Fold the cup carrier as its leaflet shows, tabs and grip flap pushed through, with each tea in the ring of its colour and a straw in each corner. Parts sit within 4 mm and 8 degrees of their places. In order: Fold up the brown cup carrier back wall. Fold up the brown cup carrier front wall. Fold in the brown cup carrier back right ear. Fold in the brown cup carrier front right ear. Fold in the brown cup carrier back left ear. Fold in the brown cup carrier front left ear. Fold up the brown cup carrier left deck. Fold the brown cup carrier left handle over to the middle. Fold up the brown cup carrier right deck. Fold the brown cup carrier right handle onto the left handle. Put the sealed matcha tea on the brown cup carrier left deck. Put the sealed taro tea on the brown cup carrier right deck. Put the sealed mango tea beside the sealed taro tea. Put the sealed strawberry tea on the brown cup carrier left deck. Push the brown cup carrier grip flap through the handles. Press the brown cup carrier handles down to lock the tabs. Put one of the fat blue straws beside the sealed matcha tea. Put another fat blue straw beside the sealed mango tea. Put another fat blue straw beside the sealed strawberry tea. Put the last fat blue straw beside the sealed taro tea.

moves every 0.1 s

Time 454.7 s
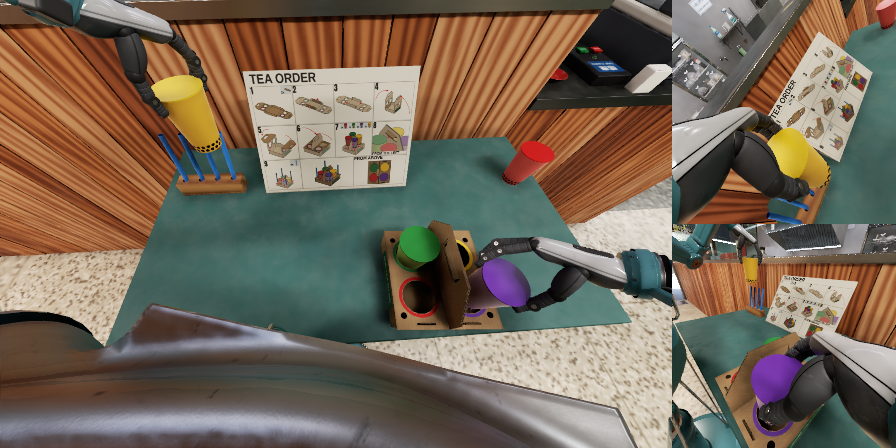C560 R570597277443578475453494588069t515506624i521591625m504590625e602595206 L434553343500600499458499409069t515494624i522410625m504410626e380551288

R496514500500500497500
R495515499500500495500
R495514500500500494500
R495513500500500494500
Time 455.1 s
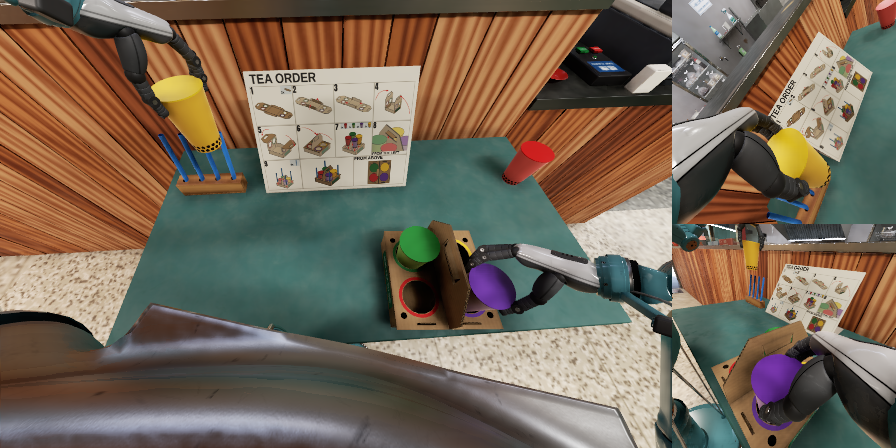C560 R568604277449582475453498588069t515506624i521591625m504590625e600596204 L434553343500600499458499409069t515494624i522410625m504410626e380551288

R496512500500500495500
R497512499501500496500
R498508500501500497500
hold
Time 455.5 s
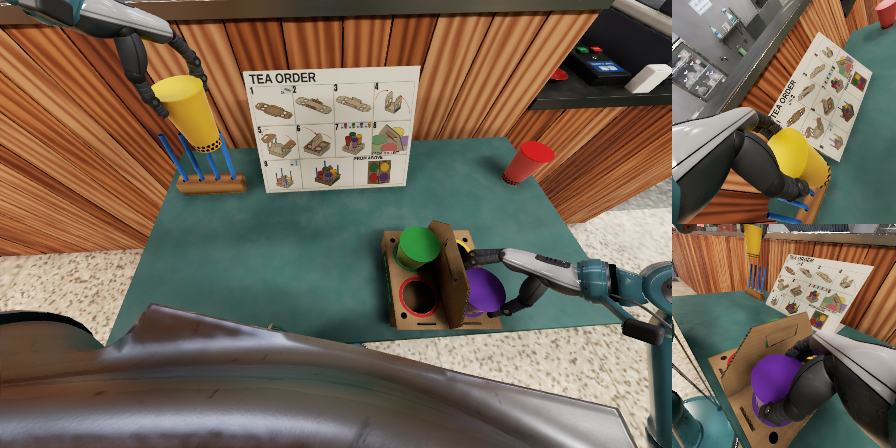C560 R567608277453585475453500588069t515506624i521591625m504590625e599597203 L434553343500600499458499409069t515494624i522410625m504410626e380551288

hold
Rt503530497i500480500
R500501499t501515500i500490501m500496500
Rt499500500i499500500m499500500
Rt499499500i499501500m500501500
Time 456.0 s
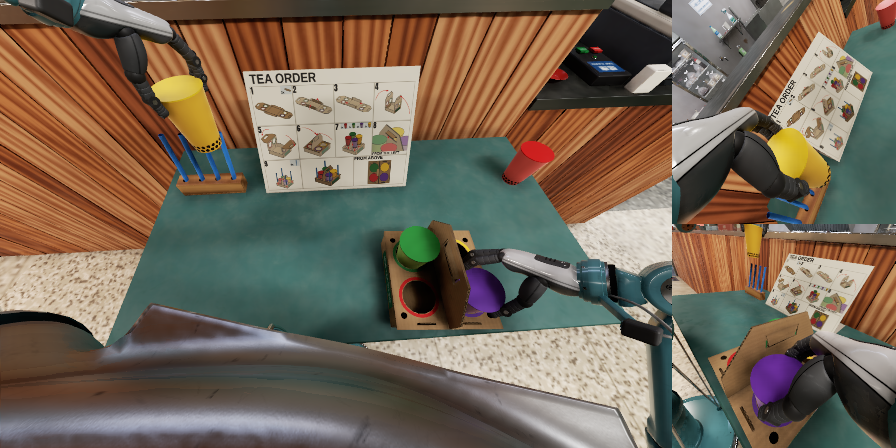C560 R567609277453585475453499588072t515504624i521592625m504590625e599597203 L434554343500600499458499409069t515494624i522410625m504410626e380551288

Rt500499500i499501500m500502500
Rt500499500i500502500m500502500
Rt500498500i500503500m500503500
Rt500491500i500508500m500508500
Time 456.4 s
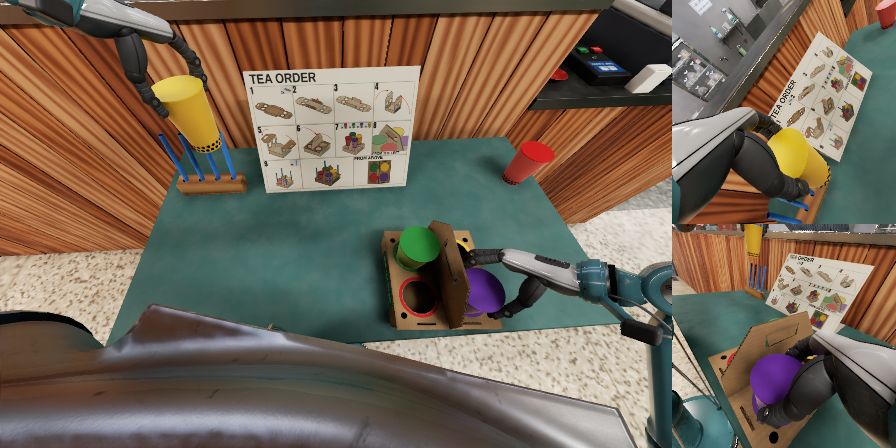C560 R567609276453585475453500588078t515501624i521596625m504593625e599597203 L434554343500600499458499409069t515494624i522410625m504410626e380551288

Rt500491500i500509500
Rt500494500i500505500
Ri500498500
hold
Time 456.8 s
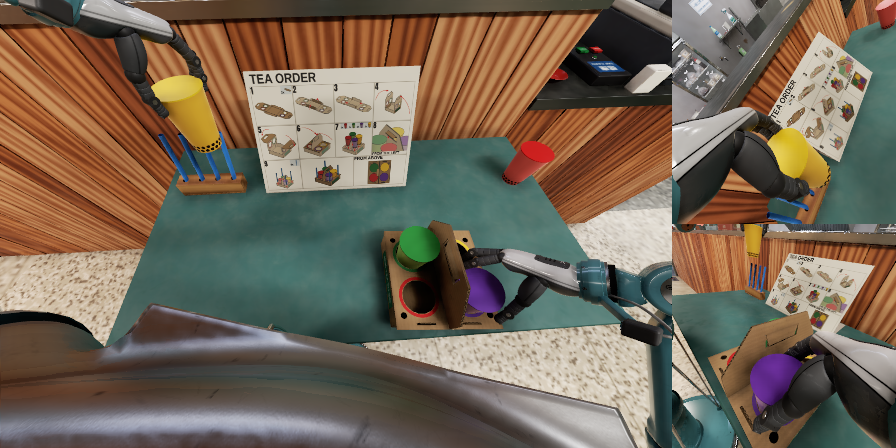C560 R567609276453585475453500588092t515493624i521600625m504600625e599597203 L434553343500600499458499409069t515494624i522410625m504410626e380551288

Lt503472497i498521499m501508499
hold
hold
R504494502
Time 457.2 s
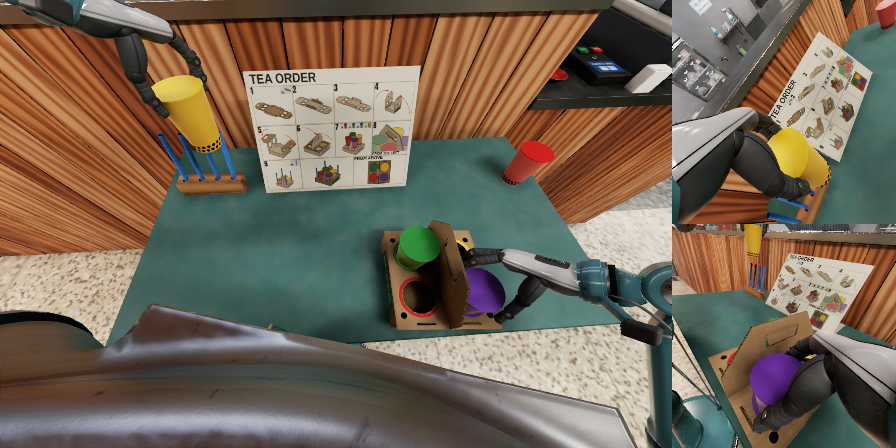C560 R567608276453585475453500588091t515493624i521600625m504600625e599597203 L434553343500600499458499409069t516494624i521410625m504410625e380551288

R509484505e508497512
R512477507e512495516
R512473507e515492517
R509470505e516490517
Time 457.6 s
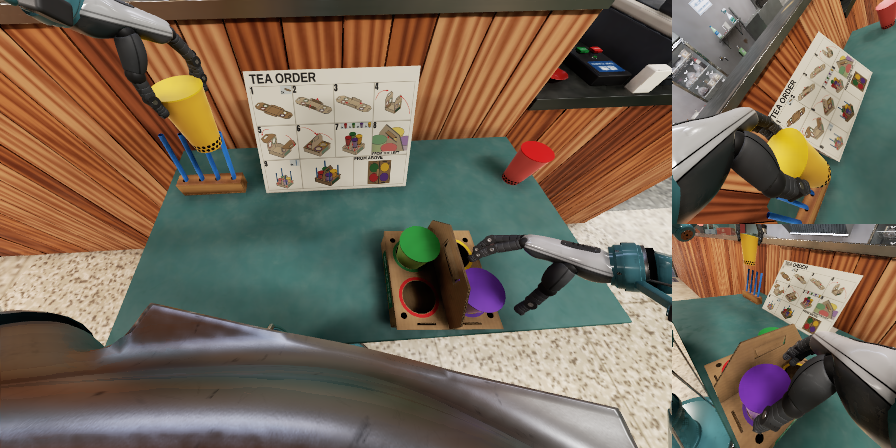C560 R571598279453585475453500588091t515493624i521600625m504600625e603594208 L434553343500600499458499409069t516494624i521410625m504410625e380551288

R506469502e515490516
R503477501
R501489500
Lt501473497m501507499
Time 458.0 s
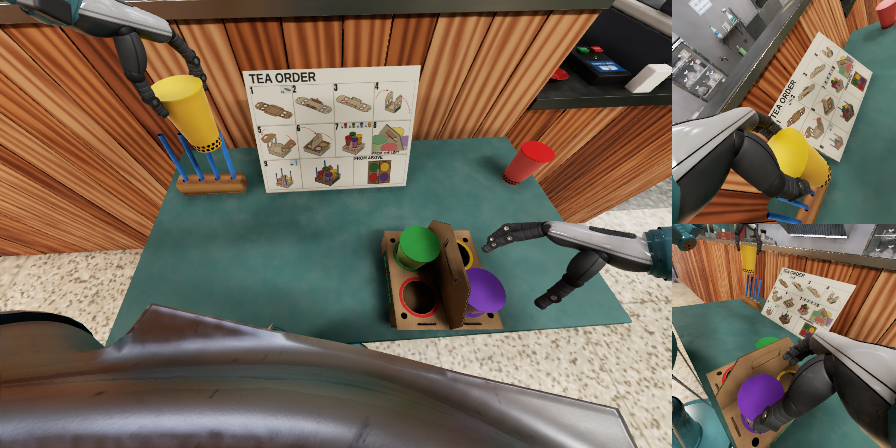C560 R573590280453585475453500588091t515493624i521600625m504600625e608591213 L433553343500600499458499409069t516494624i521410625m504410625e380551288

hold
hold
B500498500
B499493501
B499486503
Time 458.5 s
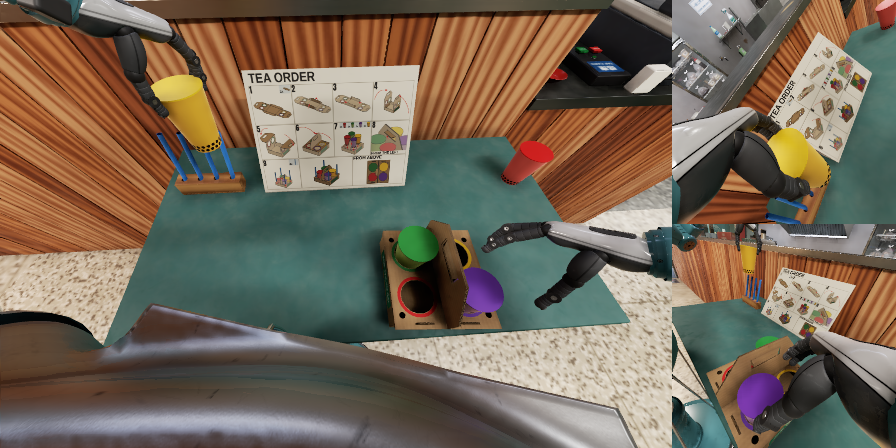C560 R573590280453585475453500588091t515493624i521600625m504600625e607591213 L434553343500600499458499409069t516494624i521410625m504410625e380551288

B498479505
B498473506
B498467507
B498461509
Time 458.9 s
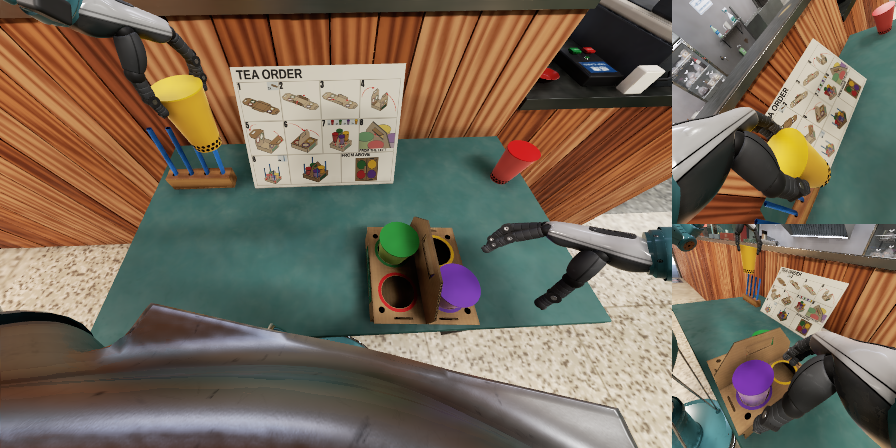C560 R573590280453585475453500588091t515493624i521600625m504600625e606591213 L434553343500600499458499409069t516494624i521410625m504410625e378551289

Lt500473498i499521499 B497456510
B497451511
B497446512
B497442513
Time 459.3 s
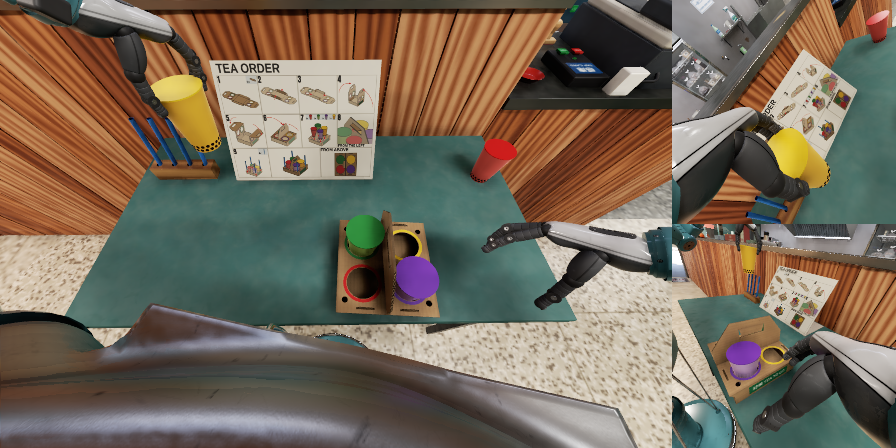C560 R573590280453585475453500588091t515493624i521600625m504600625e605591213 L434553343500600499458499409069t515495624i521410625m504410625e377551289

Lt502470497i499522499m501508499 B496438514
Lt502468496i499524499m501509499 B496435514
B496433515
L501499500t502467496i498525498 B496431516
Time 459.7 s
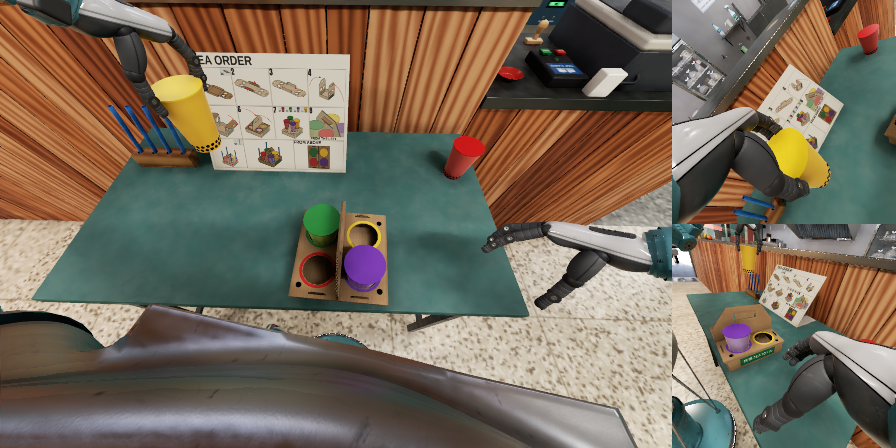C560 R572590280453585475453500588091t515493624i521600625m504600625e604591213 L433553343500600499458499409069t515494624i522411625m504410625e377551289

B496429516
B496428516
B496429516
B496430515
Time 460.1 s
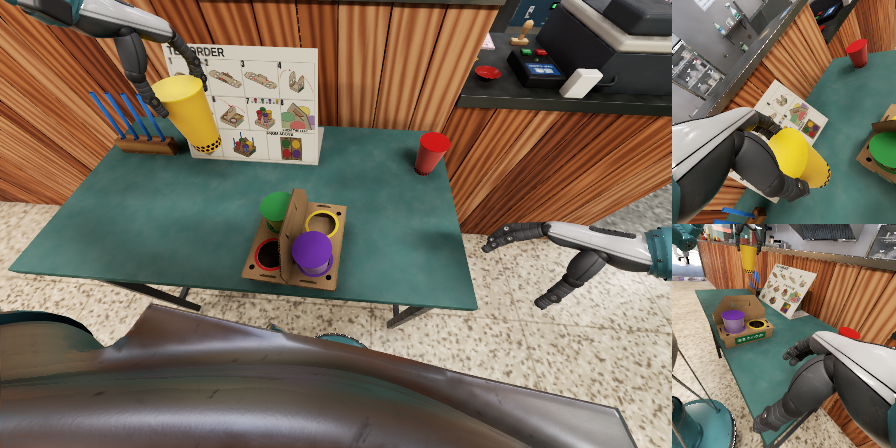C560 R572590280453585475453500588091t515493624i521600625m504600625e604591213 L434553343500600499458499409069t515494624i521411625m504410625e376551289

R499500500 B496431515
B496432515
B496435515
B496438514
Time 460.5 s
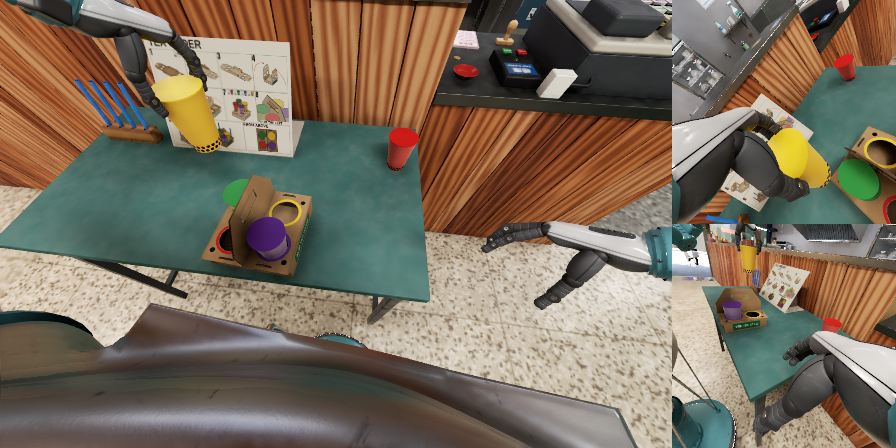C560 R572590280453585475453500588091t515493624i521600625m504600625e604591213 L434553343500600499458499409069t515494624i521411625m504410625e377551289

B496442513
B497446512
B497450511
B497455510
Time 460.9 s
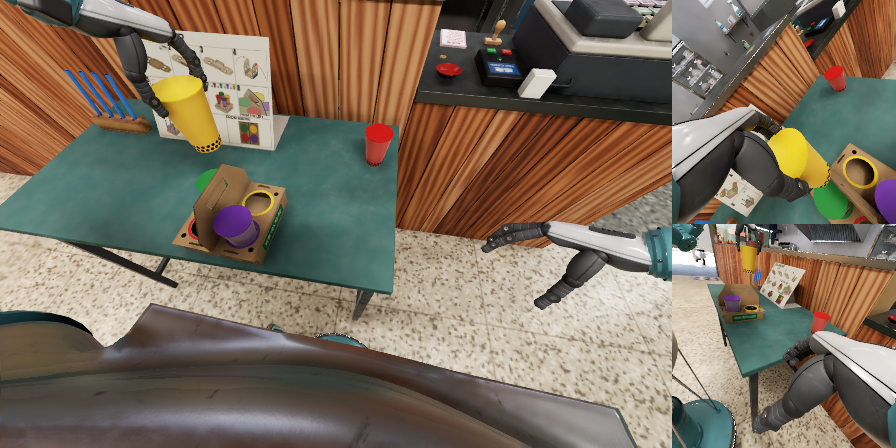C560 R572590280453585475453500588091t515493624i521600625m504600625e605591213 L434553343500600499458499409069t515494624i521411625m504410625e377551289

B497461509
B498467507
B499473506
B499480505
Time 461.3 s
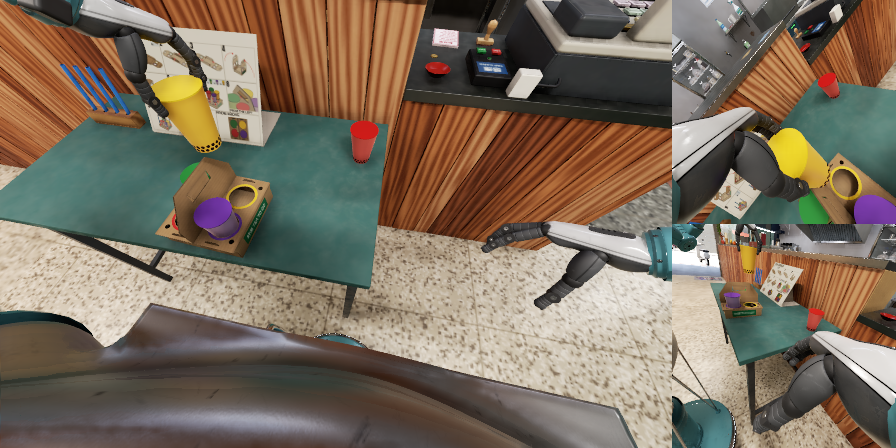C560 R572590280453585475453500588091t515493624i521600625m504600625e606591213 L434553343500600499458499409069t515494624i521411625m504410625e379551288

Lt503467495i499525498m500509499 B499486503
B499493501
hold
hold
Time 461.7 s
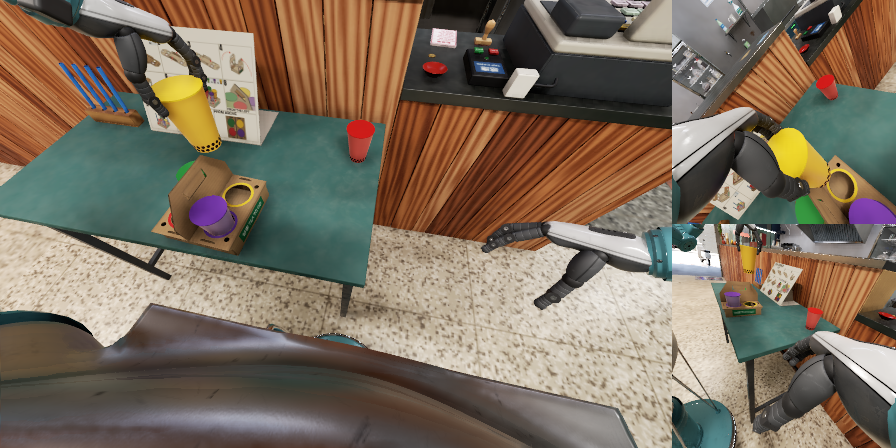C560 R572590280453585475453500588091t515493624i521600625m504600625e608591213 L434553343500600499458499409069t516494624i522411625m504410625e380551288

L514500497500502501500t502469496i499523499
L529503494500504502500t502471497i499522499m501508499e511500514
L535514493501507503500t502472497i498521499e509501510
L530527494501510504500e505507504
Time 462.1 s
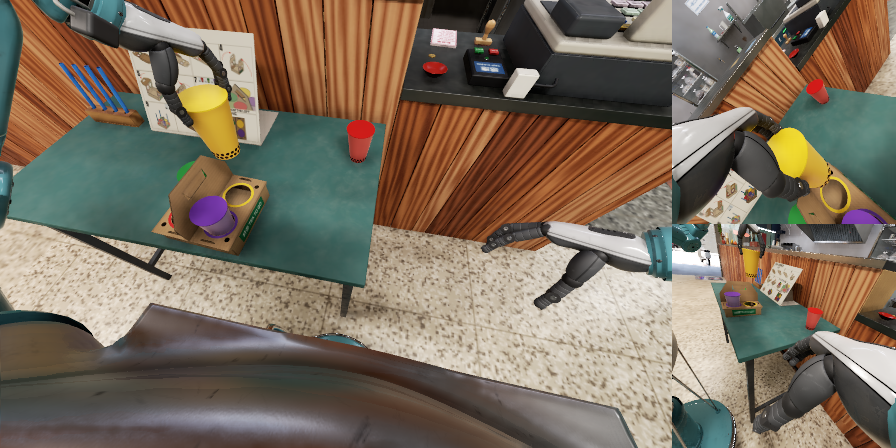C560 R572591280453585475453500588091t515493624i521600625m504600625e608591213 L444558341496600500452498413069t516494624i521410625m504410625e383552292

L513538497501512504500t502473497
L497544501500511504500m500507499
L485545503501510504500e485513474
L481544503501509504500
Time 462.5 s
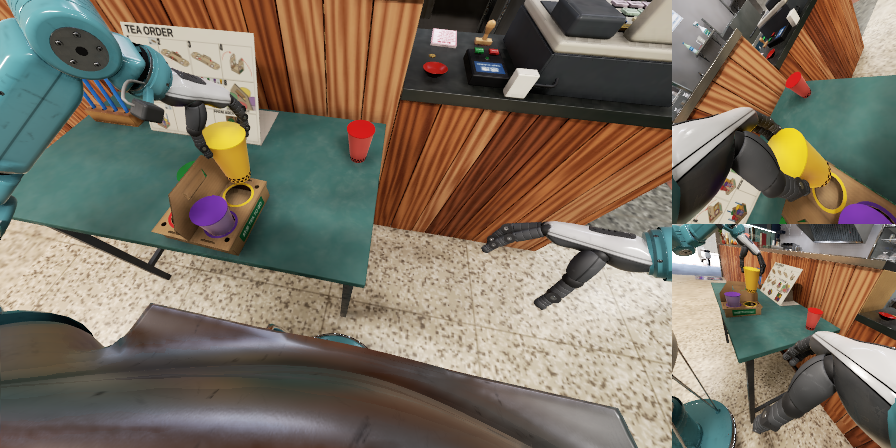C560 R572590280453585475453500588091t515493624i521600625m504600625e608591213 L443577341490599502438495421069t516494624i521410625m503410625e380557285

L481538503501508504500
L484530502500506503500
L491517501500504501500
L497505500
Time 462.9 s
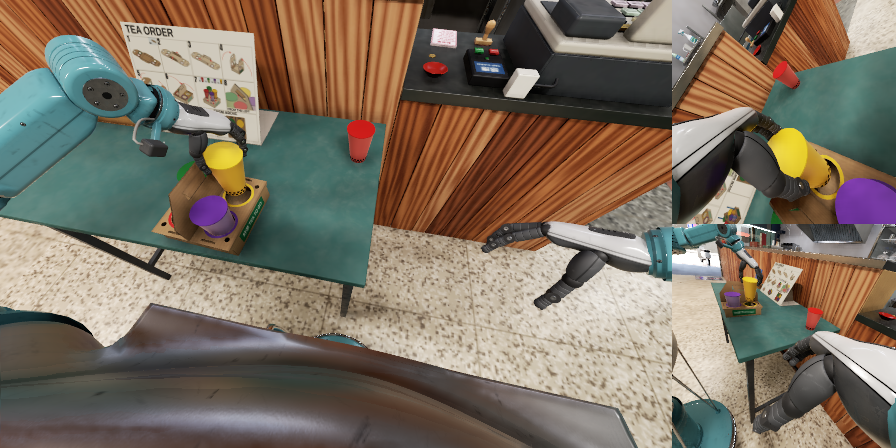C560 R572590280453585475453500588091t515493624i521600625m504600625e608591213 L437588342487599503433494426069t516494624i521410625m503410625e375558277

hold
Lt500473498m501507499
hold
hold
L498507499t501471497i500522499m501508499
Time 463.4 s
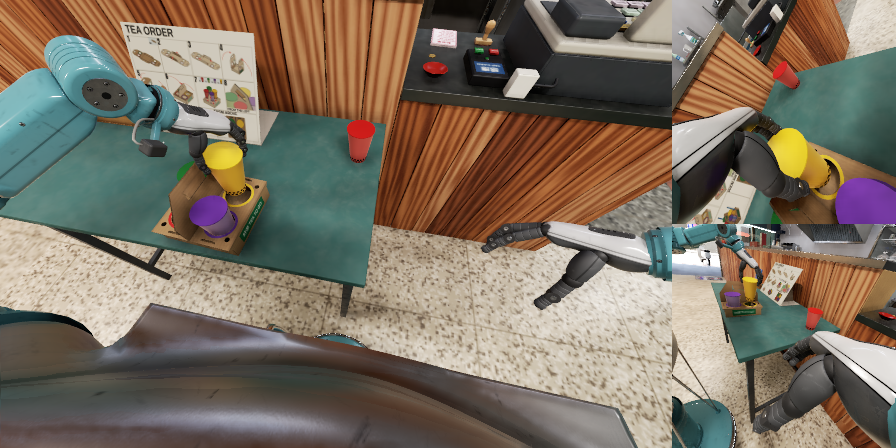C560 R572590280453585475453500588091t515493624i521600625m504600625e608591213 L437588342487599503433494426069t515495624i521410625m504410625e375557277

L497515498t501468496i500524498m501509499
L496518498t501466495i499526498
L496516499
L496515500500500499500i498525498
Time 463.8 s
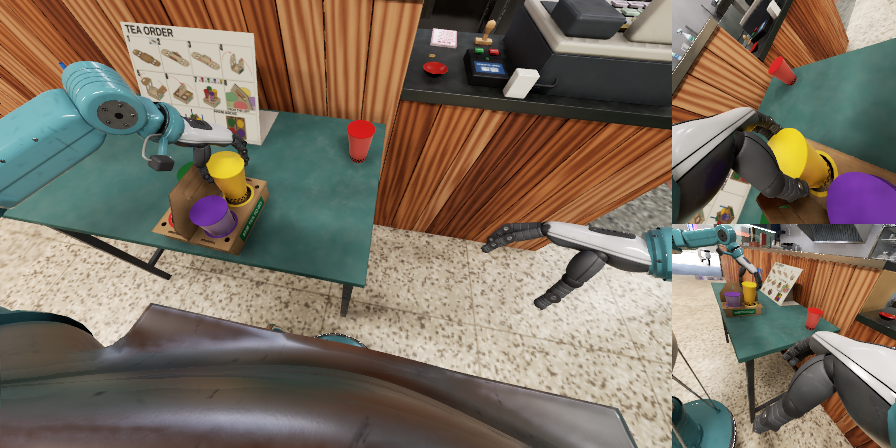C560 R572590280453585475453500588091t515493624i521600625m504600625e608591213 L436595342487599503433494426069t515494624i522411625m504410625e374558274

L496514501499500498500t502467496
L495514502499500496500
L495514501499500495500t502469496i499524498
L495514501499500495500
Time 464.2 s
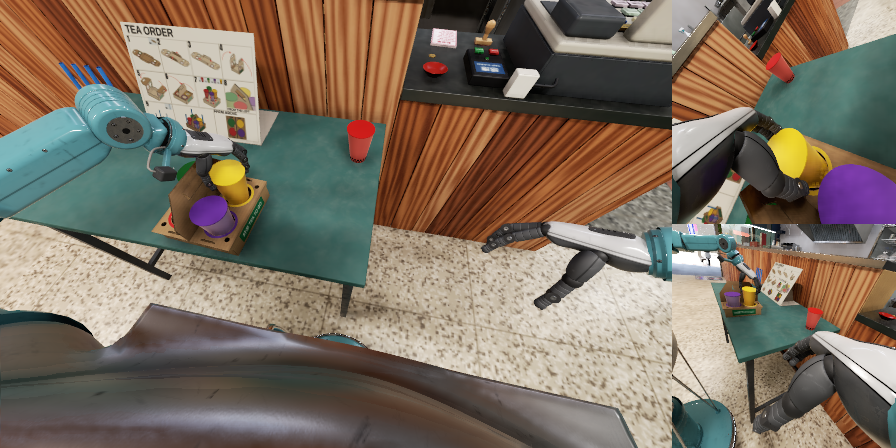C560 R572590280453585475453500588091t515493624i521600625m504600625e608591213 L434602342492600502432496426069t515494624i521411625m504410625e372557271

L496513501499500495500
L496513501499499495500
L496511500499499496500
L498506500
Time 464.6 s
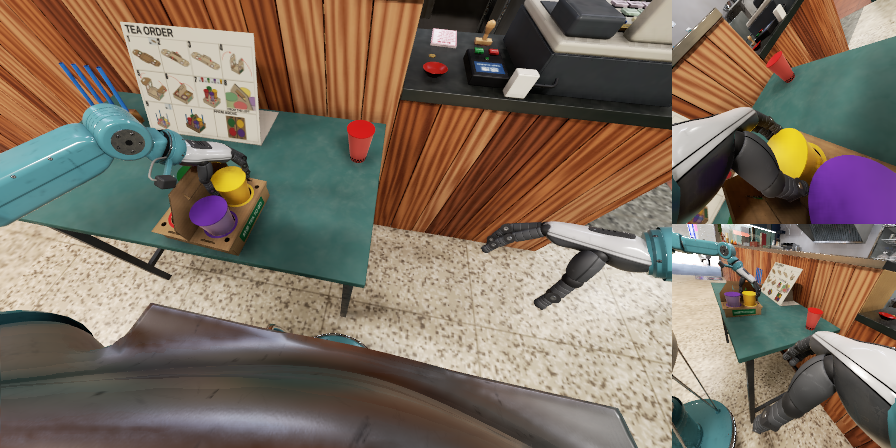C560 R572590280453585475453500588091t515493624i521600625m504600625e608591213 L432608343499600500433500426069t515494624i522411625m504410625e371557269

L499502499t503470497i498523499
Lm501508499
hold
L500501499t502478498i499518499m501507499
